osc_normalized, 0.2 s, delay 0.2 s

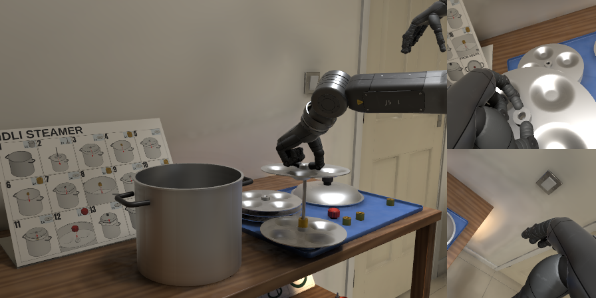R 435 41 460, 0 0 -100, 100 0 0, 96, tips 15 -12 123, 21 106 124, 4 106 125, -13 107 122, -28 104 102. L 396 616 177, 5 -34 -94, -99 -15 0, 9, tips 20 -29 107, 19 -62 109, 7 -45 63, -10 -42 56, -22 -42 51. Base. Camera -234 1372 403, 76 -63 -18, -64 -77 0

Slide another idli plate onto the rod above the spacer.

[0.000, 0.000, 0.000, 0.000, 0.000, 0.000, -1.00, 0.000, 0.000, 0.000, 0.000, 0.000, 0.000, 0.000, 0.000, 0.000, 0.000, 0.000, 0.000, 0.000, 0.000, 0.000, 0.000, -0.002, -0.125, 0.000, 0.000, 0.000, 1.00, 0.000, 0.000, 0.000, 0.000, 0.000, 0.000, 0.000, 0.000, 0.000, 0.000, 0.000, 0.000, 0.000, 0.000, 0.000, 0.000, 0.000, 0.000]
